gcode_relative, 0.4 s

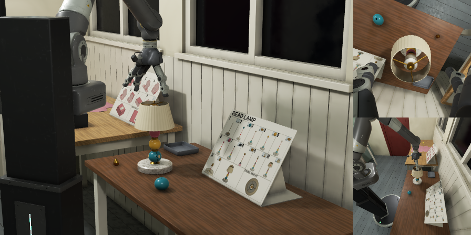R 618 -26 356, 0 0 -100, 36 93 0, 152, tips 0 -89 176, 30 123 159, 0 86 178, -30 124 157. Base. Camera -1378 -999 749, 90 38 -23, 39 -92 0

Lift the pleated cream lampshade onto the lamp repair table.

G91 G1 X14.4 Y-6.7 Z-10.9 A0.0 B0.0 C0.0 S151.6
